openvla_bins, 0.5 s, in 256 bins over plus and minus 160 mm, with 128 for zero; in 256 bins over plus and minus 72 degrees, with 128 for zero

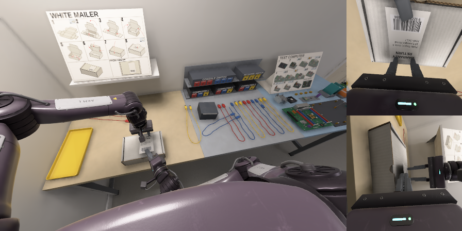R -136 192 610, -59 -46 66, -5 -80 -60, 0. L -165 112 675, -2 54 84, -98 15 -13, 34. Base. Camera 687, 0 -62 -78

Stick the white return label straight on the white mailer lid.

128 128 128 128 128 128 1 128 131 132 128 128 128 79 128 128 128
